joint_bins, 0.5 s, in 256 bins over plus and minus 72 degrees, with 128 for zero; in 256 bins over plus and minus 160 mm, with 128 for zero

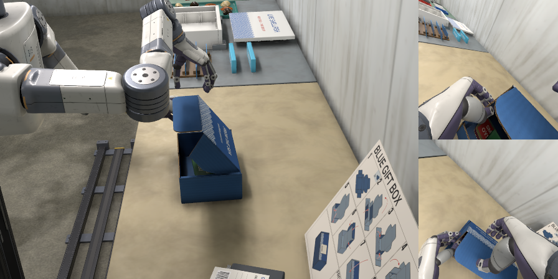R joints 85 10 -74 98 58 -101 79, 521 55 263, -14 0 -99, 99 1 -14, 62, tips 15 8 124, 21 85 126, 4 85 125, -13 86 122, -27 88 110. L joints 18 27 -52 124 -29 -89 142, 526 115 128, 78 -39 -48, -40 -91 8, 0, tips 16 -38 124, 22 -53 126, 5 -53 126, -12 -46 120, -27 -49 109. Torso joints 712. Base. Camera 444 -1336 843, 7 88 -48, 99 -11 -4

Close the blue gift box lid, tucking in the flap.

130 130 119 134 125 133 138 164 128 128 128 128 128 128 128 128 128 128 128 128 128 128 128 128 128 128 128 128 128 128 0 128 134 131 128 123 130 128 125 130 128 128 128 128 128 128 128 128 128 128
